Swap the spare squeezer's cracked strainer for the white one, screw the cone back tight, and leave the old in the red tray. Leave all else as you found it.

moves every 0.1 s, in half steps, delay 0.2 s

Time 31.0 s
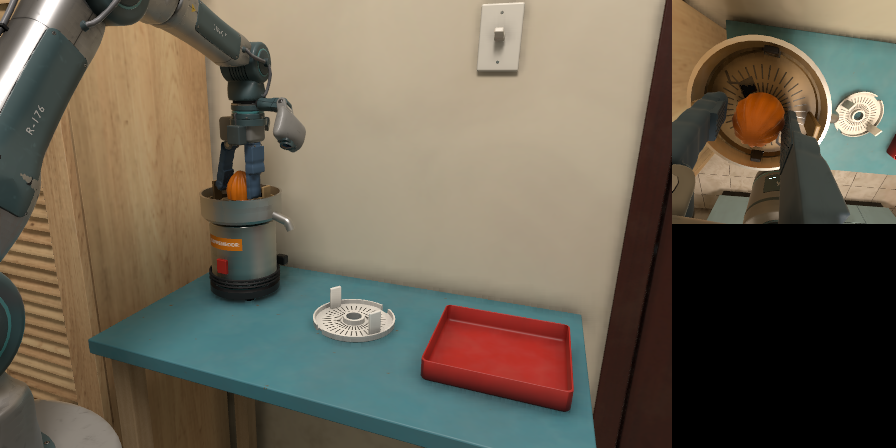C516 R458559495500600500584500445066e428471406

R474496481500606500500
R471498486500610500500
R469498492500610500500
R471498498502610501500
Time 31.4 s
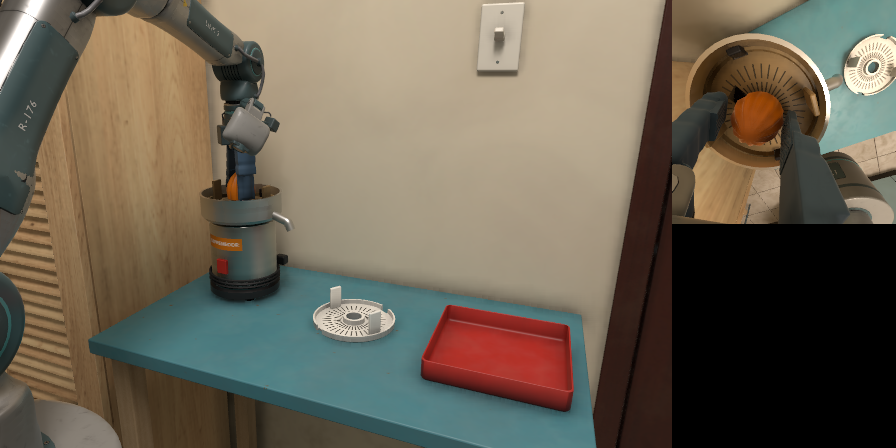C516 R454558491500600500537500407066e426469404

R472498503501610503500
R473496509501610503500
R474498514502608501500
R476498518502608501500
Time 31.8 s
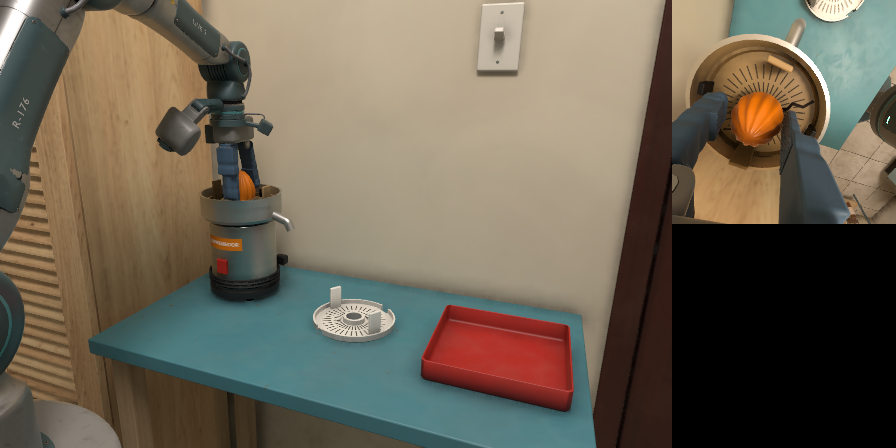C516 R448558492500600500448500414066e423468403

R483498522502610501500
R489498524501602503500
R497498515502564501500
R504498505502524501500
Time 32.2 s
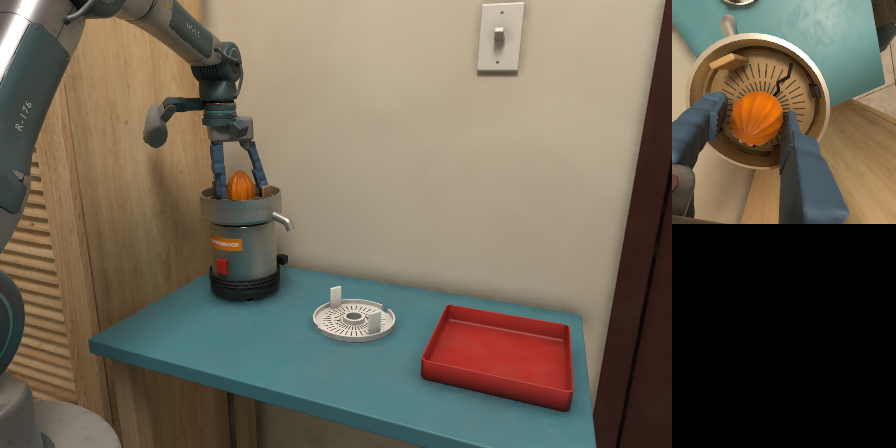C516 R444559497500600500403500477066e422470407

hold
R501496498500498500500
hold
hold
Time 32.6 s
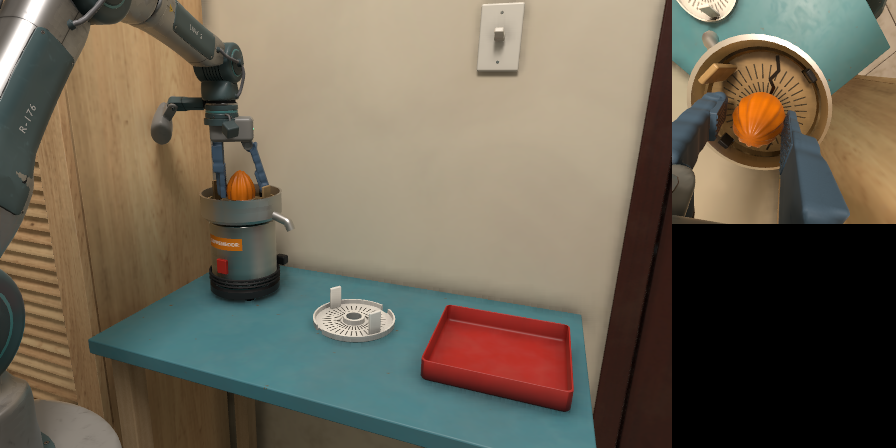C516 R444559498500600500401500487066e422471407

R501498498500500500460
R501498498500500500460
R499498497500500500460
R499498497500500500460
R499498497500500500490
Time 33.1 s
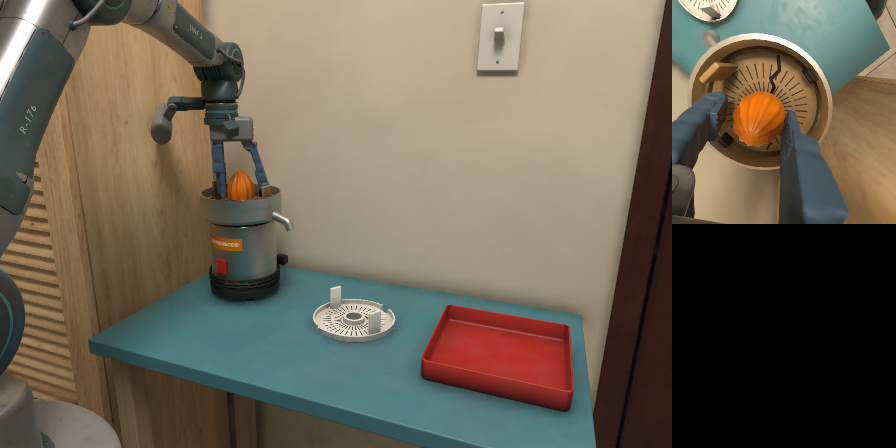C516 R444559498500600500401500487063e422471408

R498498496502500501490
R498498496502492501490
R501498487500456500500
R505498477498414499500
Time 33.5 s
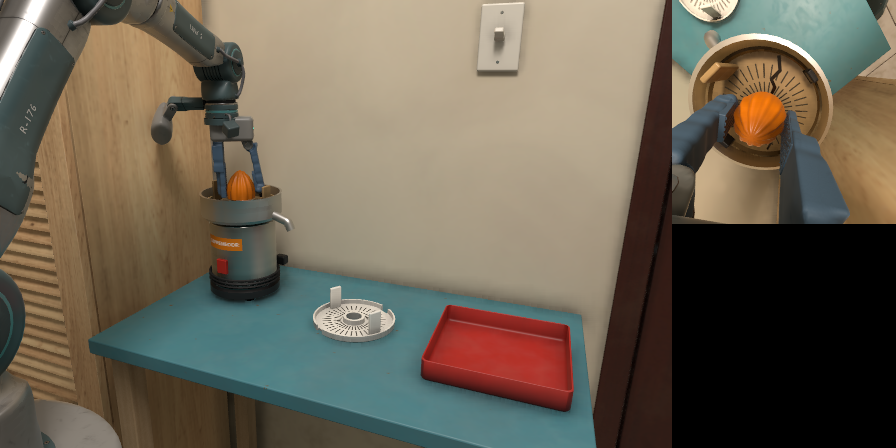C516 R444559498500600500401500487056e422471407

R512498474498394499500
R517498478498392499500
R521498482498392499500
R523498486497390498500
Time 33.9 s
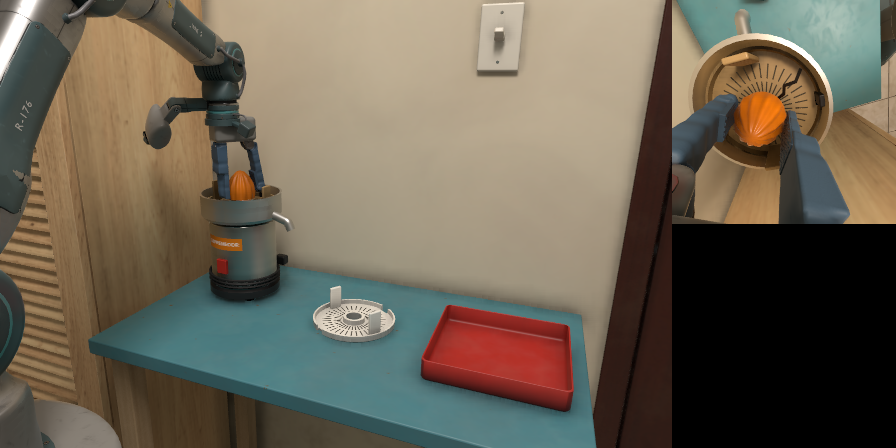C516 R446559494500600501421500439056e422469404

R525498490498390496500
R527498496499390497500
R527496503499392497500
R525496509500392496500
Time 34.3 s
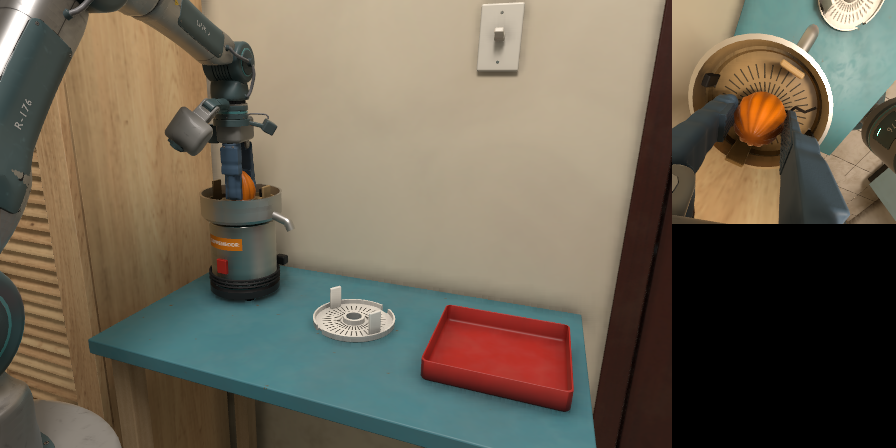C516 R451558492499600500490500400056e424468403

R522496514500392496500
R518496516500398496510
R511496512500436496500
hold
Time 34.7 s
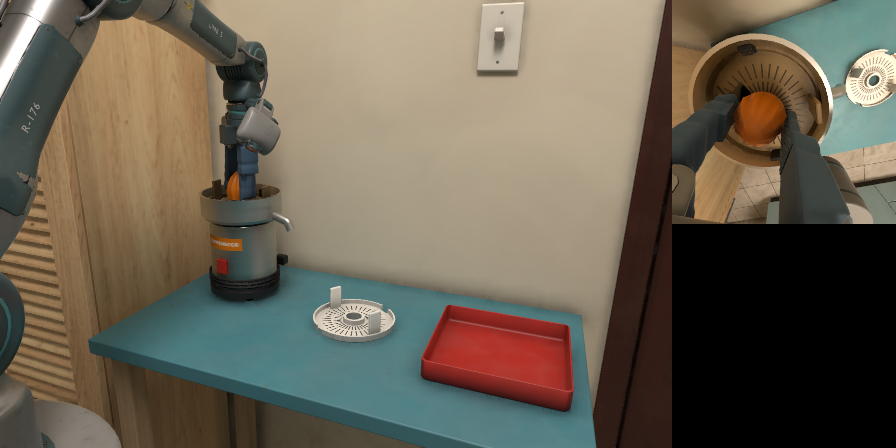C516 R456558493499600500565501424056e427470405

R500496500502498497500
hold
R499498497
R502498494500508500500
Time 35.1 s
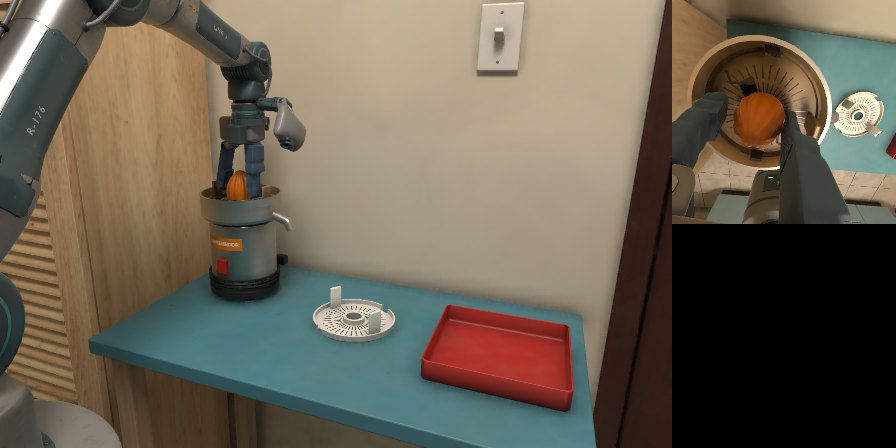C516 R458558495500600500584500446066e428471406

R494498487500546500500
R484496480500586500500
R474496481500606500500
R472498484500610500500
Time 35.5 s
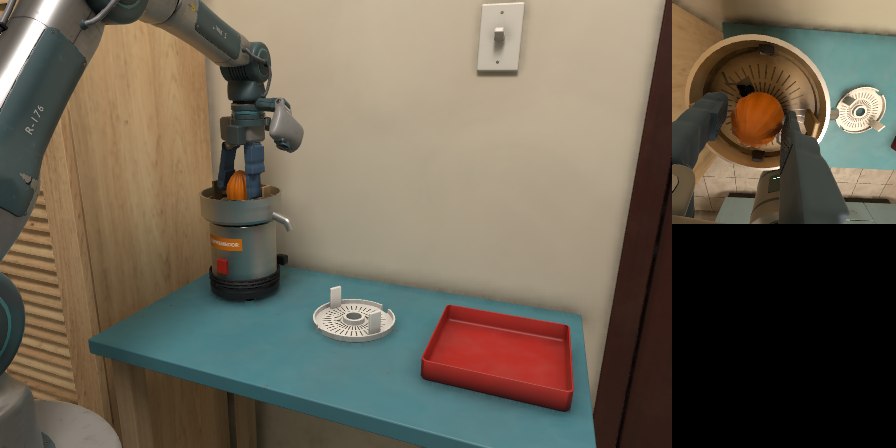C516 R457559494500600500576500435066e427470405

R469498492502610501500
R469498499502610501500
R470498502501610503500
R473496509501610503500
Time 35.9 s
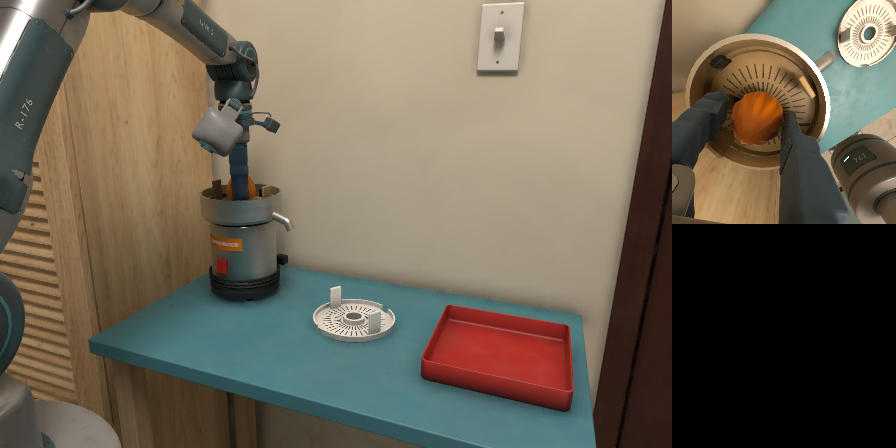C516 R452558491501600500507500400066e424468402

R474496514501610503500
R478498519502608501500
R483500522502608501500
R489498524502602501500
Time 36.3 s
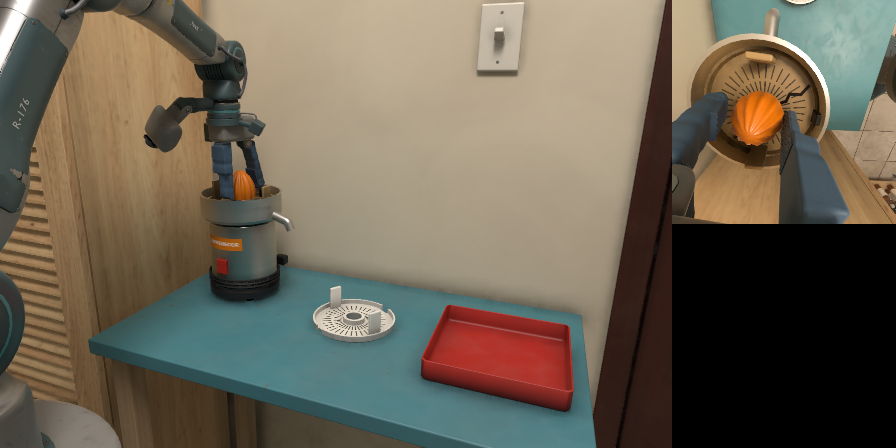C516 R446558493500600500432500427066e422468403

R497496515502564501500
R504496505502524501460
R504498498502504501460
R501498498500498500460
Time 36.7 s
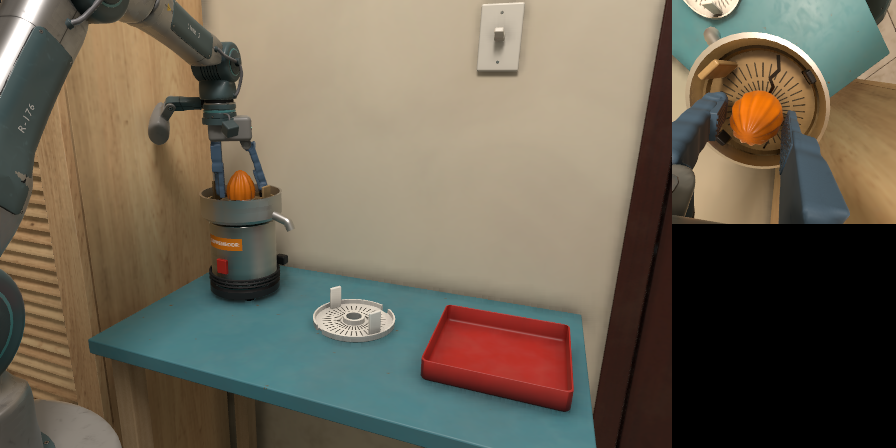C516 R444558498501600500401500485066e422471407

R497498498500498500460
R498498496500492500490
R500498488500454500490
R504498479500412500490
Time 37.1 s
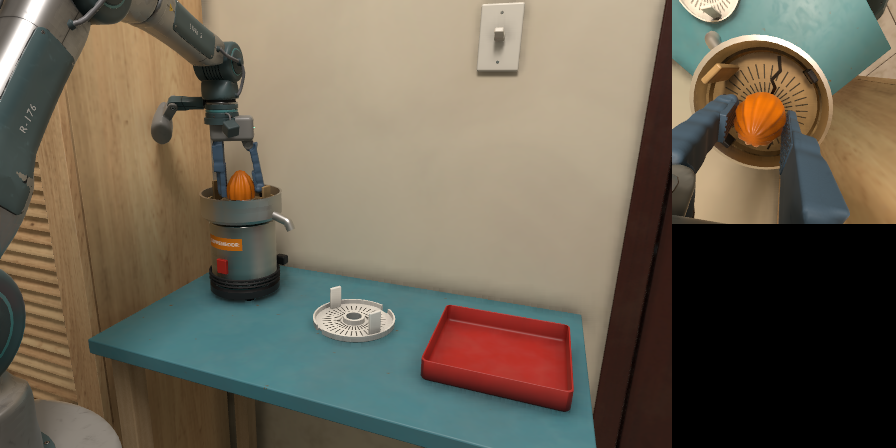C516 R445558498501600500401501487055e422471407

R511498476500392500500
R514498478498390499500
R519498481497390498500
R521496485498392496500
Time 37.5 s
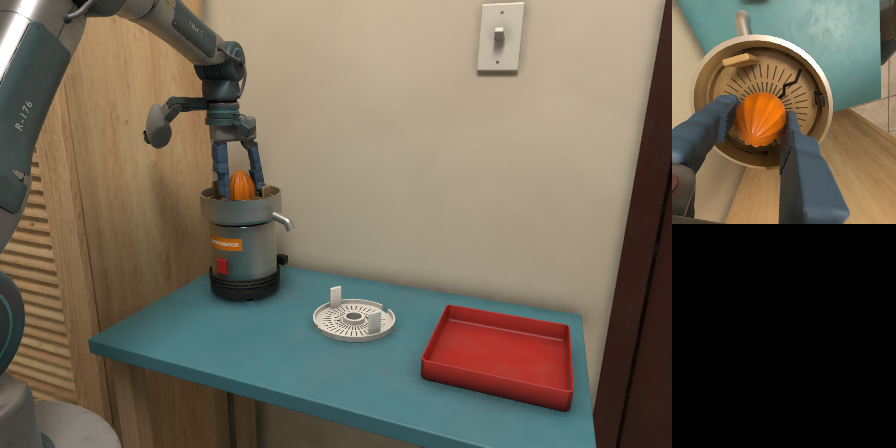C516 R446558494500600501421500439055e423469404

R524496492498392496500
R527494496499390497500
R525492502499390497500
R525492506499390497500
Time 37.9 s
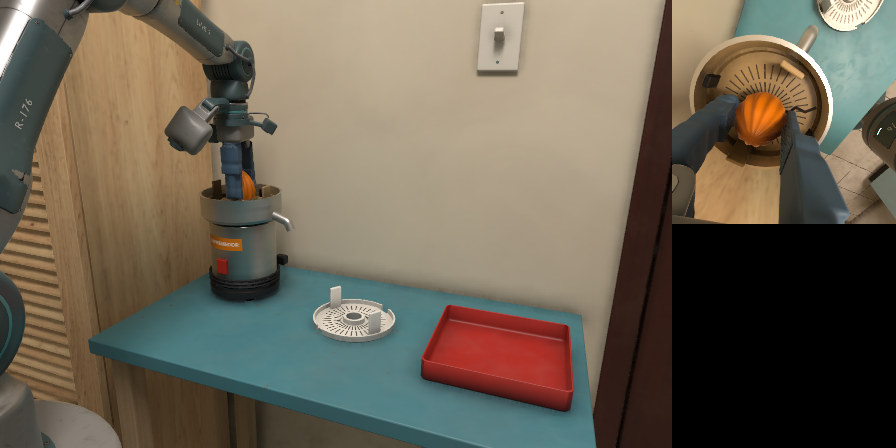C516 R451558492499600500489500401055e424468403

R521492511500392496500
R519496515499398497500
R511498509501436498500
hold
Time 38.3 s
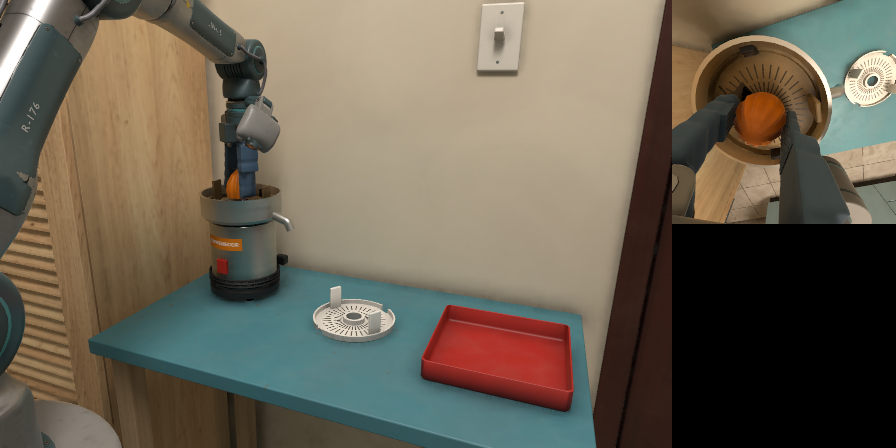C516 R456557493500600500565500424055e427470405

R500494500503498499500
R499496497500500500500
hold
R499498497
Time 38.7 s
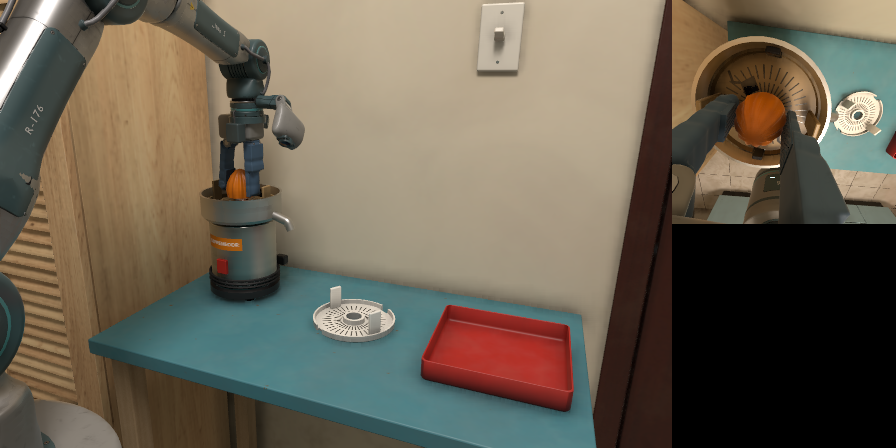C516 R457557495500600500584500446055e427471406

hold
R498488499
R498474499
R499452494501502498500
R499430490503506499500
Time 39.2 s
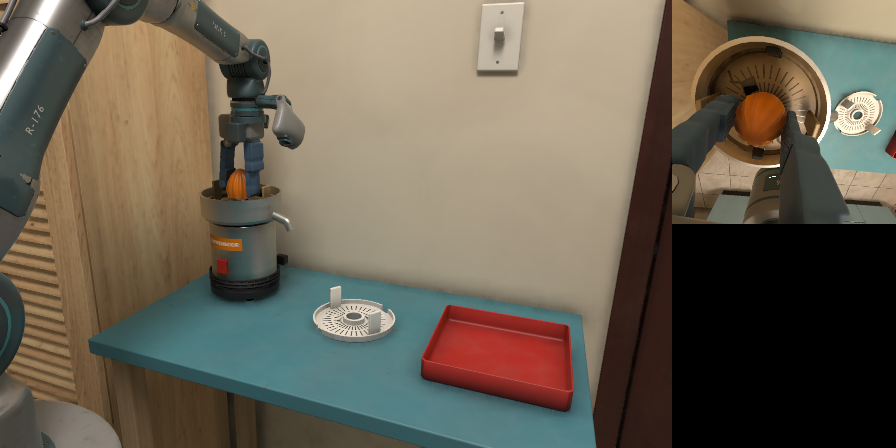C516 R457557495500600500584500446055e427471406

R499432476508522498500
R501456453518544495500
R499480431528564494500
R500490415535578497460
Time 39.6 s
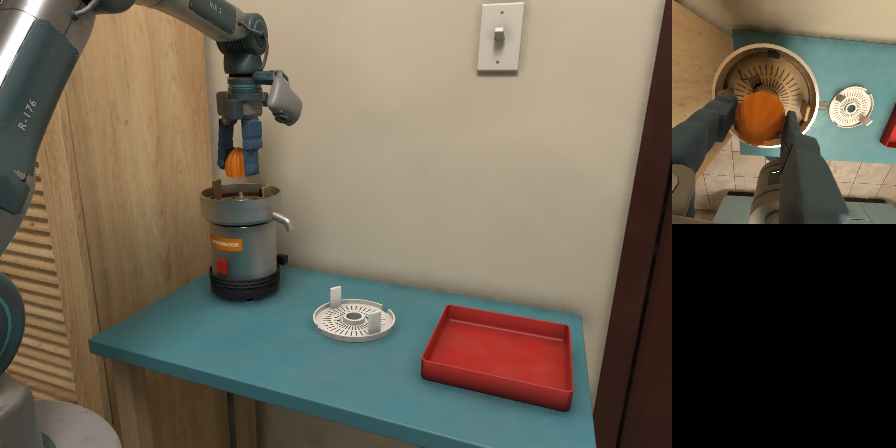C516 R457545493501600503580501440056e426467401

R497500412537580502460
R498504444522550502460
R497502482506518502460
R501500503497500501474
